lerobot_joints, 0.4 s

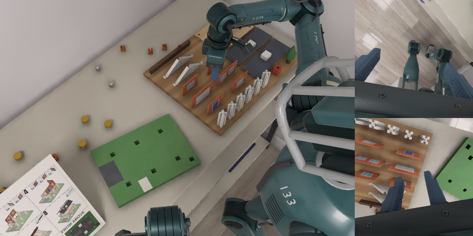R joints 143 86 -123 125 -74 106 -135, 308 -366 242, -4 2 -100, 9 100 1, 36. L joints 102 52 -78 123 -72 104 -106, 350 187 262, 0 0 -100, 0 -100 0, 110. Torso joints 371. Base. Camera 295 368 1114, 10 -53 -84, -98 -18 0
{"right_j1.pos": 143.0, "right_j2.pos": 86.5, "right_j3.pos": -122.7, "right_j4.pos": 124.8, "right_j5.pos": -73.5, "right_j6.pos": 105.9, "right_j7.pos": -135.2, "right_grip.pos": 33, "left_j1.pos": 101.6, "left_j2.pos": 51.8, "left_j3.pos": -77.6, "left_j4.pos": 122.9, "left_j5.pos": -71.9, "left_j6.pos": 103.8, "left_j7.pos": -105.9, "left_grip.pos": 100, "t1.pos": 371.1, "forward.pos": 0.0, "left.pos": 0.0, "turn_left.pos": 0.0}

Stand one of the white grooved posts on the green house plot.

{"right_j1.pos": 127.5, "right_j2.pos": 86.8, "right_j3.pos": -112.2, "right_j4.pos": 126.2, "right_j5.pos": -74.4, "right_j6.pos": 102.6, "right_j7.pos": -127.9, "right_grip.pos": 33, "left_j1.pos": 101.6, "left_j2.pos": 51.9, "left_j3.pos": -77.7, "left_j4.pos": 122.9, "left_j5.pos": -71.9, "left_j6.pos": 103.7, "left_j7.pos": -106.0, "left_grip.pos": 100, "t1.pos": 371.4, "forward.pos": -0.1, "left.pos": 0.1, "turn_left.pos": 0.0}
